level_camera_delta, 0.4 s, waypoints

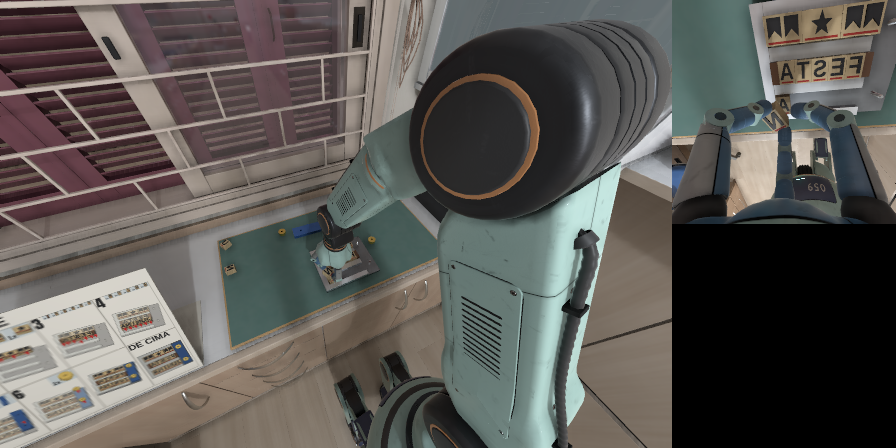R -13 596 345, -8 99 9, 98 9 -20, 28, tips 0 -24 147, 15 9 145, -20 13 147. Base. Camera 685, 0 75 66, 100 0 0

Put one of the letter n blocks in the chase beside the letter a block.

R538527510501548502485t500504499i500501500m504495498
